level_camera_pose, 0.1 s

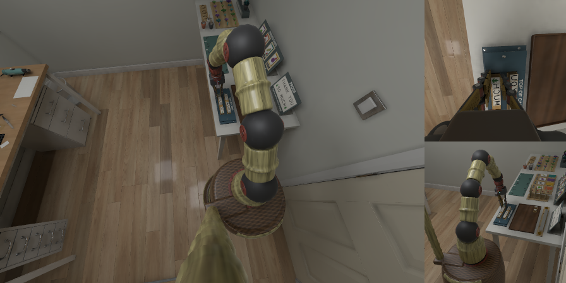R 51 824 690, 13 99 3, 98 -13 13, 21. Base. Camera 869, 0 93 37, 100 0 0
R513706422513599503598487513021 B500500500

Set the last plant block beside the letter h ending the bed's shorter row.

R513707422503600502599497513012
